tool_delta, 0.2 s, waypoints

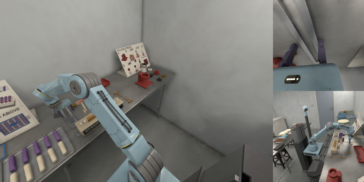R -501 537 424, 0 100 0, -67 0 -74, 62. Base. Camera 550, 0 62 78, 100 0 0

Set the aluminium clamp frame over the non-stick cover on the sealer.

R500500500500500500500 B500500500
